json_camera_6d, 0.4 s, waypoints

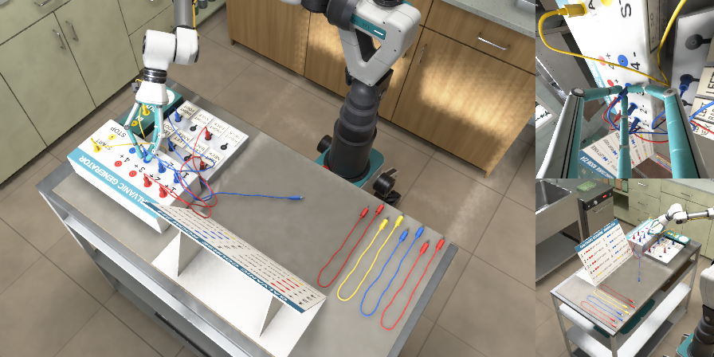R -333 -64 1280, -18 94 29, 93 7 36, 12, tips 0 -12 199, 11 6 197, -11 5 199. Base. Camera 1157, 1 -55 -84
{"arm": {"position": [-0.333, -0.064, 1.280], "rotation": [-0.322, -0.333, 0.886, 0.929, 0.068, 0.363], "gripper": 0.012, "thumb": [0.000, -0.012, 0.199], "index": [0.011, 0.006, 0.197], "middle": [-0.011, 0.005, 0.199]}, "base": [0.000, 0.000, 0.000]}

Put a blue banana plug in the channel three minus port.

{"arm": {"position": [-0.334, -0.071, 1.264], "rotation": [-0.276, -0.575, 0.770, 0.955, -0.072, 0.288], "gripper": 0.016, "thumb": [0.000, -0.014, 0.199], "index": [0.014, 0.007, 0.198], "middle": [-0.013, 0.007, 0.199]}, "base": [0.000, 0.000, 0.000]}
